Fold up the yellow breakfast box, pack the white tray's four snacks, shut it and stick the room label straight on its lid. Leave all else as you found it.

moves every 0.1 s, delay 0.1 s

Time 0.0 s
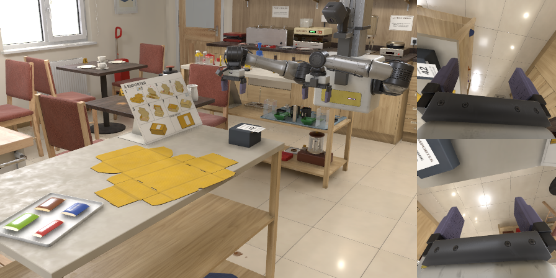C518 R534611778500600500420500560094e543579858 L623610728500600500580500440094e696575693

hold
R500499500 L500499500
R500495500e500495500 L500495500e500495500
R500490500e500490500 L500490500e500490500
R500486500e500485500 L500486500e500485500
R500482500e500482500 L500482500e500482500
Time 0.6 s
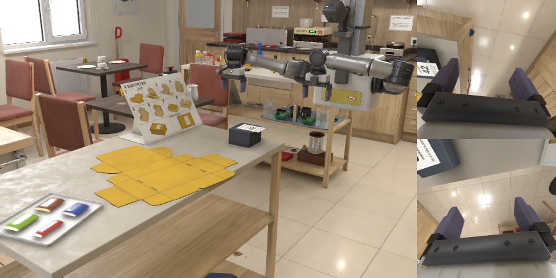C518 R534609778500600500420500560094e543577858 L623608728500600500580500440094e696573693

R500477500e500479500 L500478500e500479500
R500474500e500477499 L499474500e500476501
R500475500e500478500 L500475500e500477501
R500478500e500479500 L500478500e500479500
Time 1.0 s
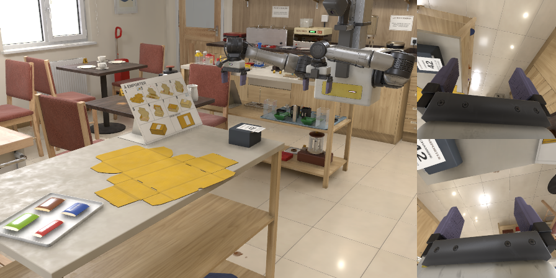C518 R534600778500600500420500560094e543568858 L623598728500600500580500440094e696564693

R500480500e500479500 L500480500e500480500
R500480500e500479500 L500479500e500480500
R500480500e500480500 L500480500e500480500
R500479500e500480500 L500480500e500479500
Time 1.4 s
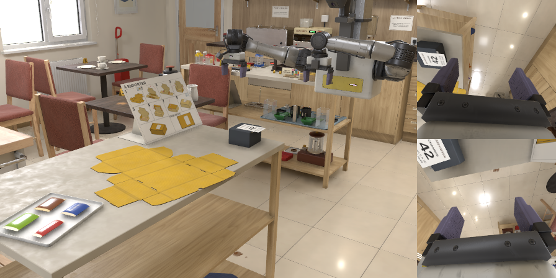C518 R534590778500600500420500560094e543559858 L623589728500600500580500440094e696555694

R500480500e500480500 L500480500e500480500
R500481500e500480500 L500480500e500480500
R500481500e500480500 L500481500e500481500
R500481500e500481500 L500481500e500481500
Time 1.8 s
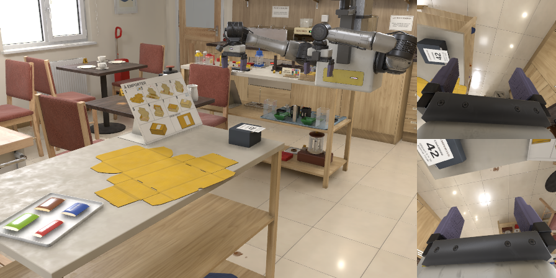C518 R534582778500600500420500560094e543550858 L623580728500600500580500440094e696546694

R500481500e500481500 L500481500e500481500
R500481500e500481500 L500481500e500481500
R500481500e500481500 L500481500e500481500
R500481500e500481500 L500482500e500481500
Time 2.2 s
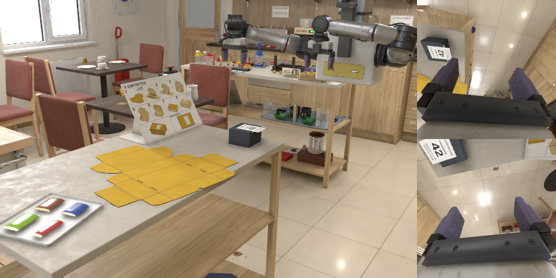C518 R534572778500600500420500560094e543540858 L623571728500600500580500440094e696536694

R500482500e500481500 L500482500e500481500
R500481500e500481500 L500481500e500481500
R500481500e500481500 L500481500e500481500
R500481500e500481500 L500481500e500481500
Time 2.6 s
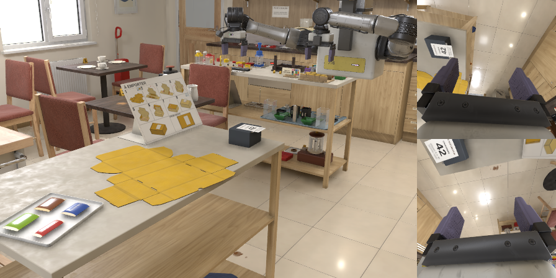C518 R534566778500600500420500560094e543534858 L623564728500600500580500440094e696530694

R500482500e500481500 L500481500e500481500
R500481500e500481500 L500481500e500481500
R500481500e500481500 L500481500e500481500
R500481500e500481500 L500481500e500481500
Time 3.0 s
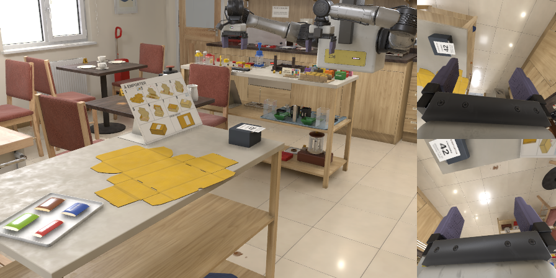C518 R534557778500600500420500560094e544526858 L623556728500600500580500440094e696522694

R500481500e500481500 L500481500e500481500
R500483500e500482500 L500483500e500482499
R500486500e499483501 L500487500e500484499
R500491500e499487501 L500491500e500489499
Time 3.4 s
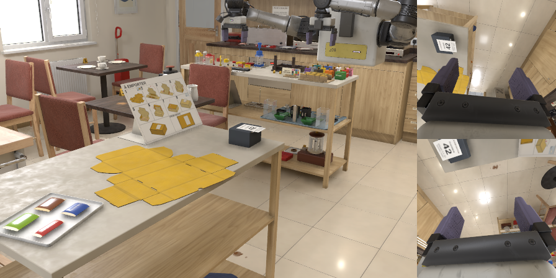C518 R534549778500600500420500560094e543518858 L623548728500600500580500440094e696514694

Le499495500
hold
hold
hold
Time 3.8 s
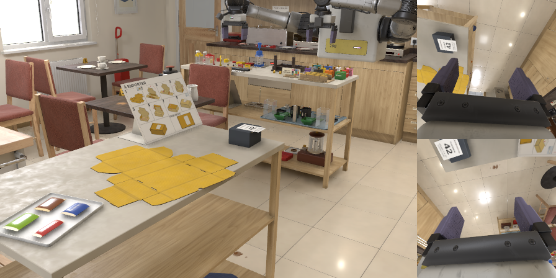C518 R534548778500600500420500560094e543515858 L623546728500600500580500440094e696511693

hold
hold
B501500499
B503500497
B505500494
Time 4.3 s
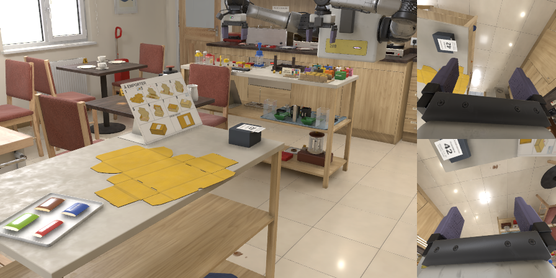C518 R534547778500600500420500560094e543515858 L623546728500600500580500440094e696511693

B508500491
B510500489
B513500487
B515500484
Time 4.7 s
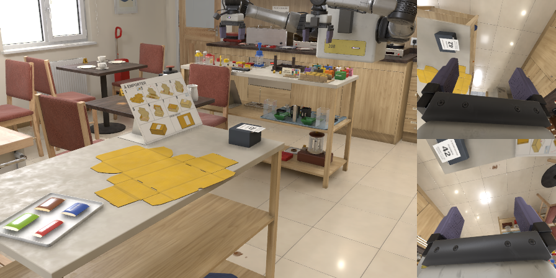C518 R530547779500600500421500562094e542515859 L618546727500600500579500438094e691511691

B518501481
B521501479
B523501477
B526502475
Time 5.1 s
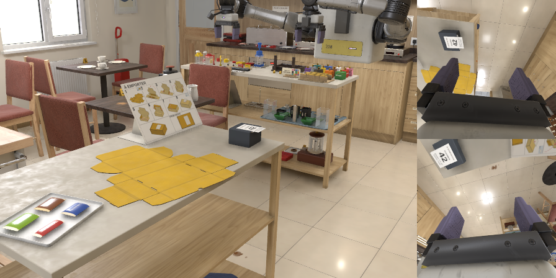C518 R524547782500600500425500566094e540515861 L608546725500600500575500434094e680511684

B529503473
B532504470
B534505468
B537506466
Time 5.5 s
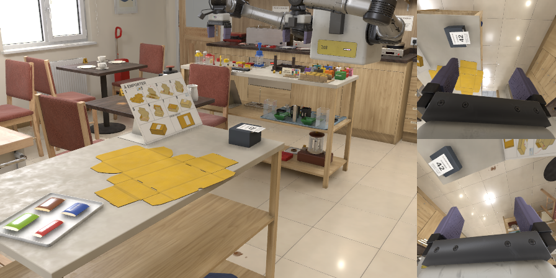C518 R513547785500600500432500573094e537515862 L592546720500600500568500427094e657511672

B540507464
B543509462
B545511460
B548513458
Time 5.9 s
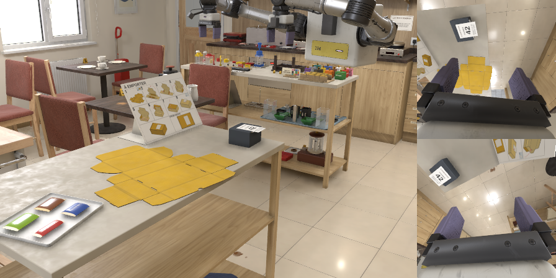C518 R503547788500600500439500579094e534515862 L575546716500600500561500421094e639511663

B550515457
B553518455
B555520454
B557523452
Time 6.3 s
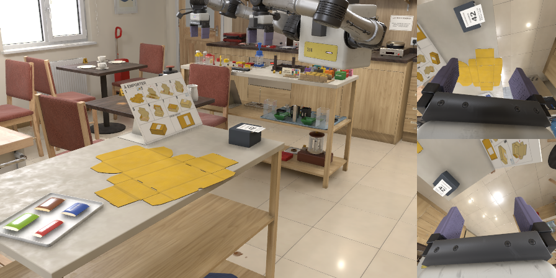C518 R489547790500600500451500587094e531515859 L550546708500600500549500413094e602511646

B558527451
B559530450
B560532449
L500500500 B561536448
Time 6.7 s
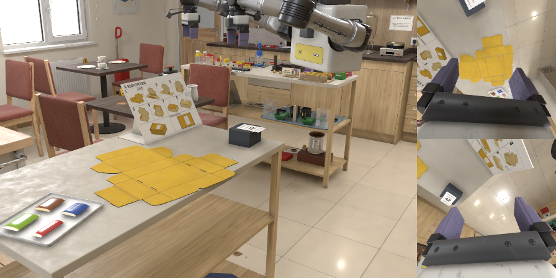C518 R479547791500600500463500593094e530515855 L529546702500600500537500407094e577511635

B561540448
B561543447
B560546446
B559549445
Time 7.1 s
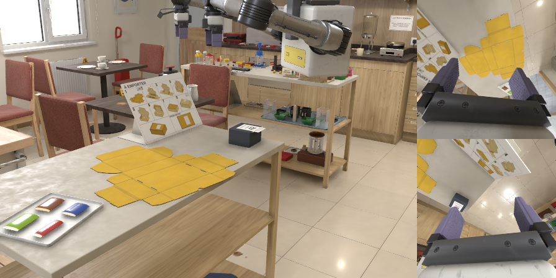C518 R469547789500600500478500598094e529515845 L505546693500600500522500402094e542511621

B558551445
B556554445
B553557445
B551559445
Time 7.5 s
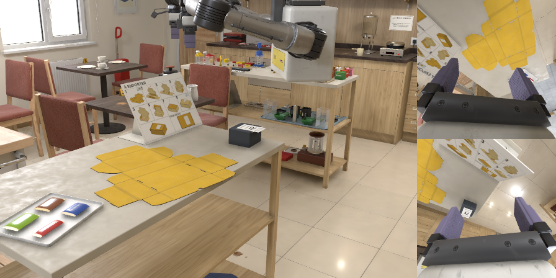C518 R463547785500600500494500600094e530515831 L482546685500600500506500400094e506511608

B549561445
B546563446
B542563446
B539564446
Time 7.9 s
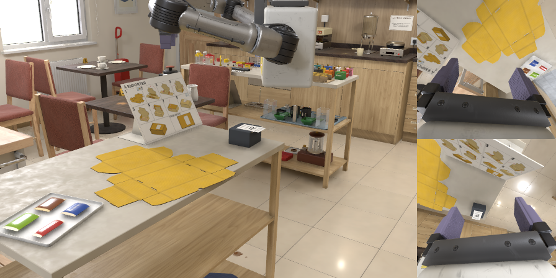C518 R459547778500600500511500599094e533515813 L462546676500600500489500401094e473511597

B536564447
B533564448
B530563449
B526562449
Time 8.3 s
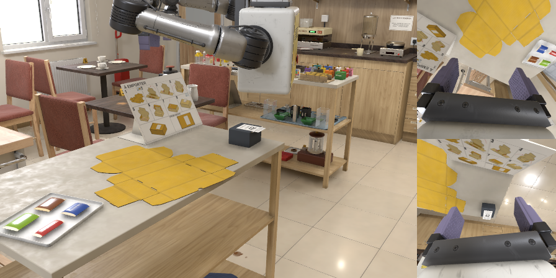C518 R460547770500600500526500597094e537515793 L446546669500600500474500403094e444511589

B522561450
B520560451
B517558453
B514556455
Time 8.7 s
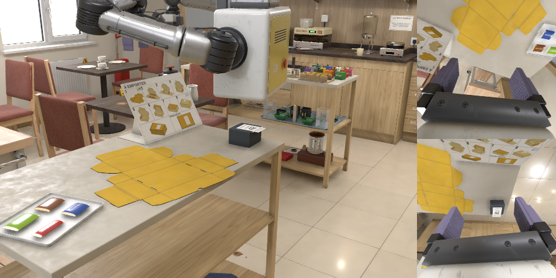C518 R463547759500600500541500591094e544515767 L433546661500600500459500409094e414511583

B511553456
B509550457
B507548459
B505545461
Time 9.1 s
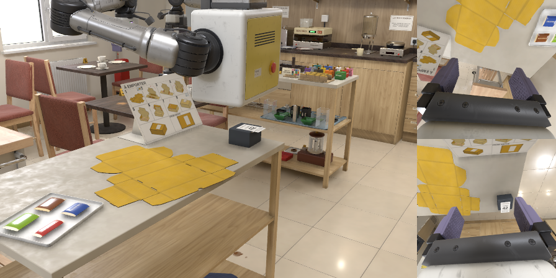C518 R469547750500600500553500585094e549515747 L427546657500600500447500415094e398511581

B504542463
B502539465
B501537466
B500534468
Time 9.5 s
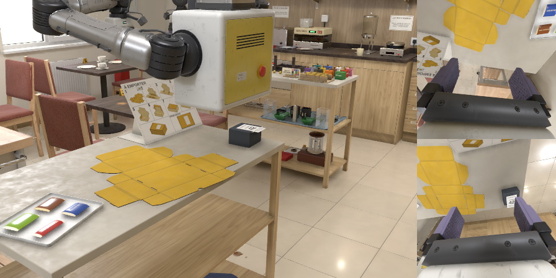C518 R474547742500600500560500580094e553515734 L423546653500600500440500420094e389511581

B499530471
B499527473
B499525476
B498522478
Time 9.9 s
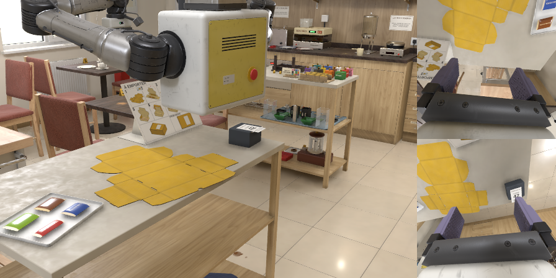C518 R480547735500600500567500574094e558515719 L422546651500600500433500426094e380511581

B498519480
B498516482
B498514485
B498512488
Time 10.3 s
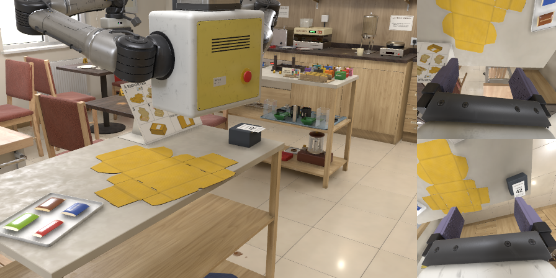C518 R484547729500600500572500570094e562515707 L421546649500600500428500430094e375511583

B498509490
B499507492
B500505495
hold
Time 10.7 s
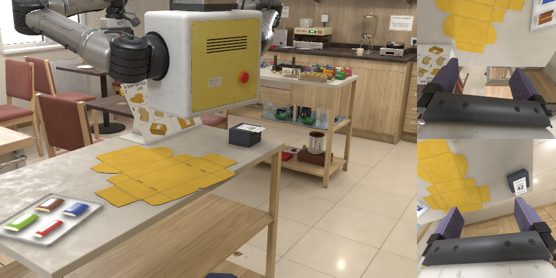C518 R486547727500600500573500568094e563515704 L421546648500600500427500432094e374511583

hold
hold
hold
R500511495500500500460 L494510491501501491460
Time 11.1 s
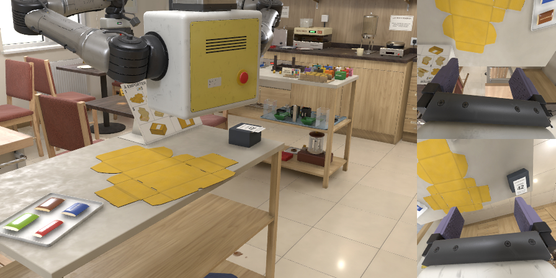C518 R486547727500600500573500568094e563515703 L421546648500600500427500432094e373511583

R501523491500500500460 L487521481502501481460
R502535486500500500460 L480533467504500471460
R502541483 L478539457507498464500
R502547480500500500460 L480541449510494461460
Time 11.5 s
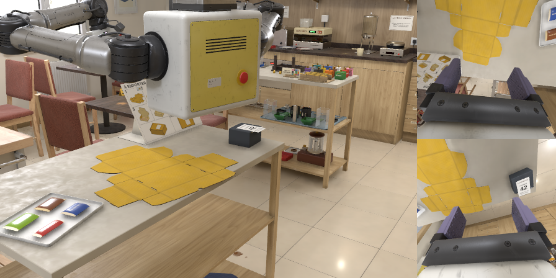C518 R486558723500600500573500568082e565518703 L415556639531595505430526433083e364524570

R502548480500500500460e506513500 L484536448512489461460e488558400
R502547481500500500460 L490524454514484461460e501545400
R502547481499500500460 L494512462515479462460e512533407
R502548480499499500460 L495500476515475465460e517521424
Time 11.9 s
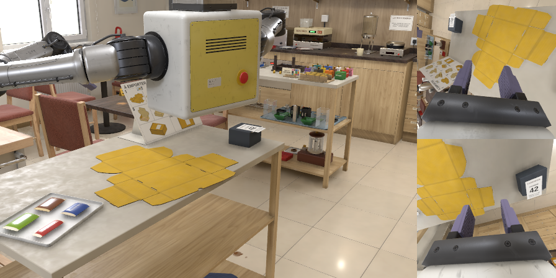C518 R487578715500600500573500568046e568524704 L409569618574560530471569433047e358549530

R502548480500499500460 L493491491514472467460
R501548480 L486486505511470467467
R502548480 L478485513508468468500
R502548480 L469489519505466469500
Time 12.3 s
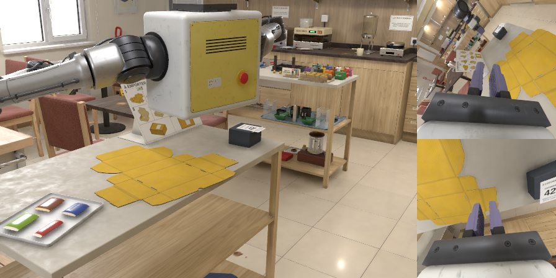C518 R488601705500600500573500569005e567533705 L403564616567510574542577452006e366558501

R502548481e491513504 L463496521502465469500
R502547482 L456507522499465469500
R502546482 L453517520496465469500
R502545484 L453529516492465469500
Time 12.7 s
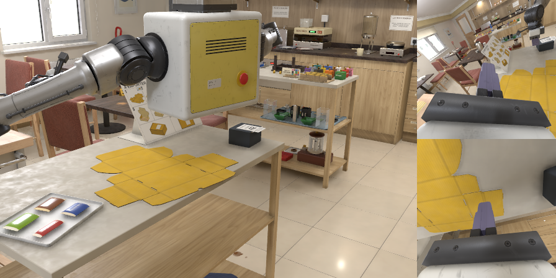C518 R489619698500600500573500569000e563538706 L388565624528491596583552480000e370567498

R501544488 L456540513488466468500
R501541492e486517502 L463551510485468468500
R500539494e485516501 L471560506482470469500e518536518
R501538497e486516501 L484568503479472469500
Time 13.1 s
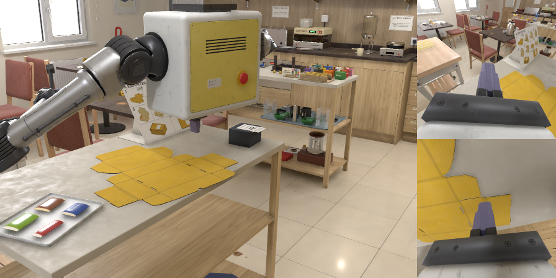C518 R489640693500600500573500569000e556548707 L370587628475514596597506524000e380588502

R500536499 L496573500476475469500
R500530501 L512575497472478469500
R500523500 L526573494469482470500
R500513500 L541567491466486472500e511523536
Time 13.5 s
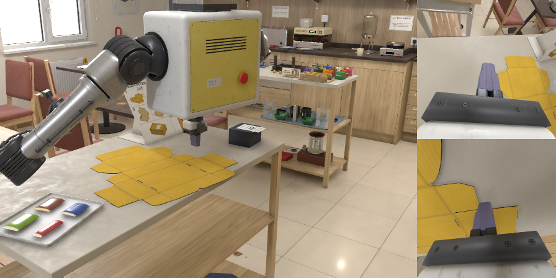C518 R489652693500600500573500569000e552554707 L372615627464556574583483553000e383597510

L552559488464490474500e513523540
L563548486462496476500e513521544
L566535484462500478500e514519546
L557520485467503484500
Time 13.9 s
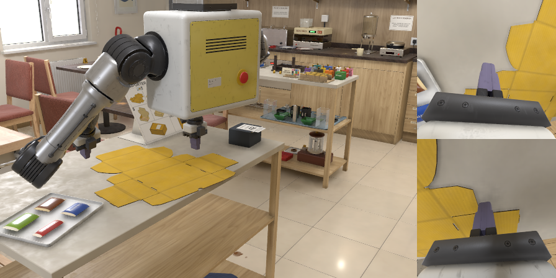C518 R489654693500600500573500569000e550556707 L399639620490597523570491571000e390608530

L542511488475504489500
L522520494486503494500
L507532498
L501531499
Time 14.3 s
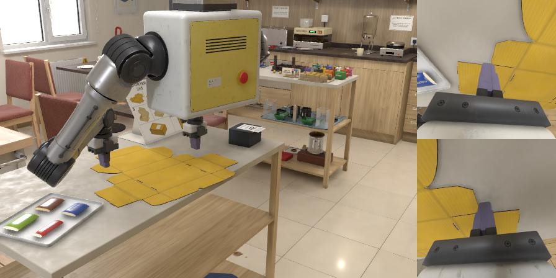C518 R489654693500600500573500569000e550556707 L410649617500600500572500569000e393611538

L499520500
L499509501
hold
L500501500
